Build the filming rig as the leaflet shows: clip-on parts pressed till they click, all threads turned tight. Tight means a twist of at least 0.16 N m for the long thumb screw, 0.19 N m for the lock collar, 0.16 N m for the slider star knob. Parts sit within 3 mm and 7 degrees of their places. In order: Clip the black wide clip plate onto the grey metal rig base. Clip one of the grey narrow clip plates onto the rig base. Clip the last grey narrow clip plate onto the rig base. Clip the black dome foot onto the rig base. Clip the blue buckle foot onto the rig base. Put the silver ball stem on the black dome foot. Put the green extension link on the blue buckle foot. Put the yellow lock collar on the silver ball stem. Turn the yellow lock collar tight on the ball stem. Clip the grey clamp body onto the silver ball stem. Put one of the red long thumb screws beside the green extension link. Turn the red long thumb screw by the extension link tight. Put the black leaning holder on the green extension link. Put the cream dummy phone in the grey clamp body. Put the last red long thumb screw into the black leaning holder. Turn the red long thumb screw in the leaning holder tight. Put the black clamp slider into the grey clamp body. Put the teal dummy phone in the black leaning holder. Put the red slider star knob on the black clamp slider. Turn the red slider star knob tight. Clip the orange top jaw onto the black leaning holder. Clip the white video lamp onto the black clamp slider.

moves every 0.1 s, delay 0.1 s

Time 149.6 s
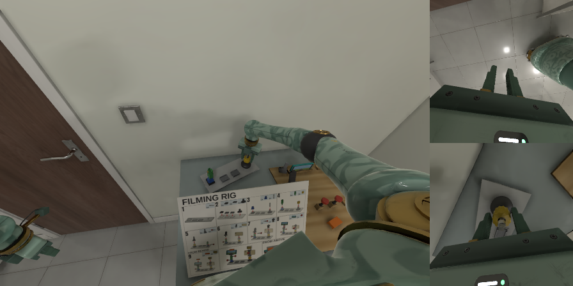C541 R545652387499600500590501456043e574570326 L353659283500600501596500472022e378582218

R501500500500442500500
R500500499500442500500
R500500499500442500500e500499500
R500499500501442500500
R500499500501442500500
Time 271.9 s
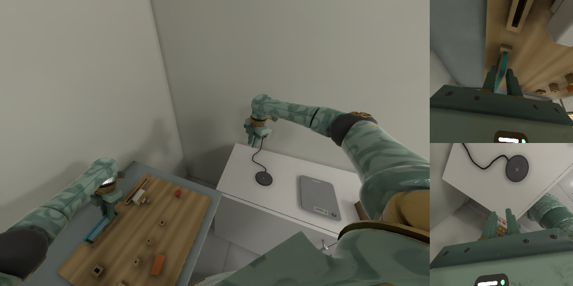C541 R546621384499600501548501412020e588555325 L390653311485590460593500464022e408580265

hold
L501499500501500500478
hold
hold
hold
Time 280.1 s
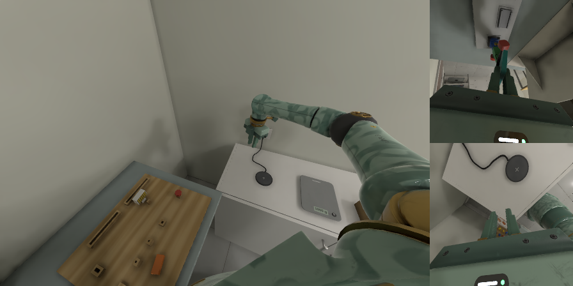C541 R546621384499600501548501412020e588555325 L335625196534582455592462500008e369548183

hold
hold
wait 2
L497490505
L493481510501500501500
L493474512504500504500
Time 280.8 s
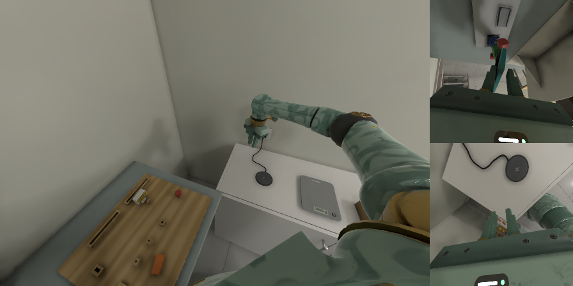C541 R546621384499600501548502412020e588555326 L334623197535582455592461500023e368548185

L500503501499500499500 B500500500
hold
L500502501
hold
hold
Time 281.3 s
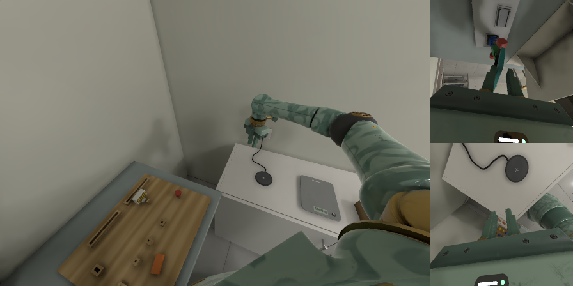C541 R546621384498600501548502412020e588555325 L334623197535582454592461500023e368548184

L499500501507497500500
L498499502514494500500
L498496501517493500500
L499493500517493500500
L498492501517493500500
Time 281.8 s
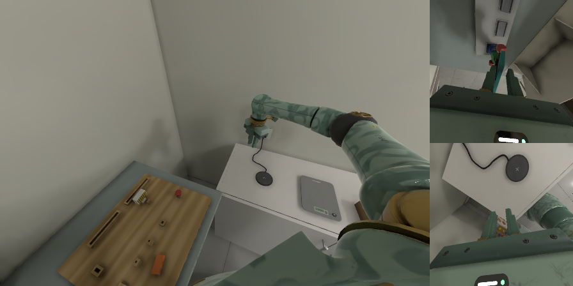C541 R546621384499600501548501412020e588555325 L334622198538589475592461500023e370542181

L496492502517493500500
L496491502516493500500
L496489501515493500500
L496490501512494500500e505495492
L496491501510496500500e506503489
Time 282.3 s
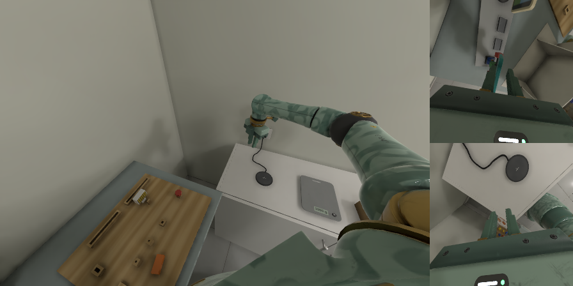C541 R546621384499600501548501412020e588555325 L332617199539592507592461500023e372533176

L497494501506498500500e504506491
L500498500502499500500
hold
hold
L507493508499496498522
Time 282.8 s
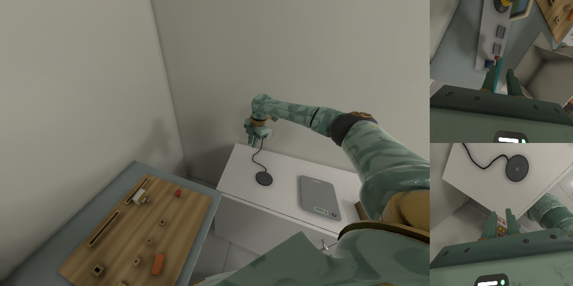C541 R546621384499600501548501412020e588555325 L331615199538591515592461500023e373534173

L515489517497491496500
L526496529495487495500
L535505540494485494500
L539509545494484493500
L539511547494483493500
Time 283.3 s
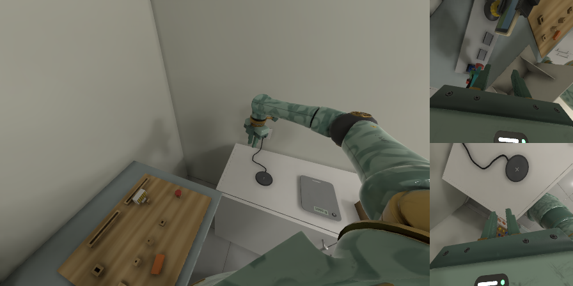C541 R546621384499600501548501412020e588555325 L344614214543589517586455523045e374531171

L539513547494483492500
L539514547494484492500
L539513547494484492500
L540512547493484492500
L540512547493484492500
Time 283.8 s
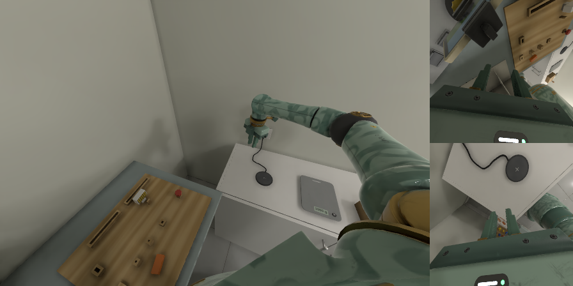C541 R546621384499600501548501412020e588555325 L366622240550585520567448554045e372536176

L540512547493484492500
L539512546492484492500
L539511546492484492500
L539511546492484492500
L539512547492485492500
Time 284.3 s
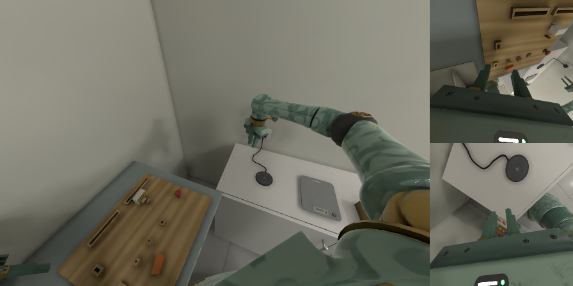C541 R546621384499600501548501412020e588555325 L388629265556580523539450578045e368551187

L539512546491485492500e501529536
L539512546491485492500
L539511546491485492500
L539512545491485491500
L539512546491485491500
